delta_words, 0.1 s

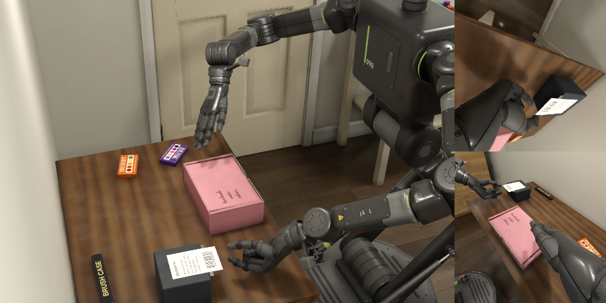R 8 864 1355, 42 89 -16, -64 17 -75, 30, tips 55 104 74, 27 144 97, 4 154 102, -18 145 98, -39 121 88. L 15 933 941, -99 0 17, 0 -100 0, 12, tips 15 -27 124, 15 -64 125, 6 -44 74, -9 -40 66, -22 -40 59. Base. Camera 1772, 0 57 82, 100 0 0

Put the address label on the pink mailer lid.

R right 0 close 1t500500500i500500500m500499501r500499500l499502497 L left 1 down 3 near 1 tipaway 0 open 3t500500501i500496501m500500501r500500500l500500500 B500500500
